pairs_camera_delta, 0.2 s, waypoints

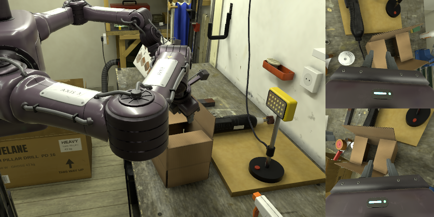R 74 20 920, 19 48 86, 61 63 -49, 38. L 42 -94 1132, 43 89 18, -4 22 -98, 35. Base. Camera 765, 1 -88 -48

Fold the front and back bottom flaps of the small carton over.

R: position x=-26 y=-5 z=+5 rotation rx=+2.1 ry=-4.2 rz=-6.9 grip=-38 | L: position x=+20 y=+5 z=-12 rotation rx=+1.2 ry=+8.8 rz=+1.6 grip=-35 | base forward=+0 left=+0 turn_left=+0.0
